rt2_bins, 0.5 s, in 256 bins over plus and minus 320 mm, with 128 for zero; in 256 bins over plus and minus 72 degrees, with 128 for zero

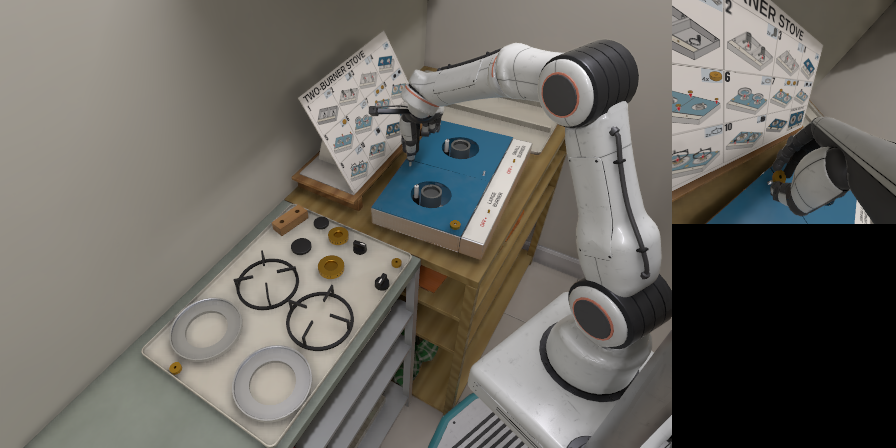R 715 -143 125, 1 0 -100, 75 -66 1, 15, tips 21 47 177, 34 84 178, 8 85 178, -15 60 80, -31 60 72. Base. Camera -77 595 942, 60 -36 -71, -58 -81 -8

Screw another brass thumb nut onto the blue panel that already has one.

0 128 128 119 129 129 128 254 128 128 128 128 128 128 128 128 128 128 128 128 128 128 128 128 128 128
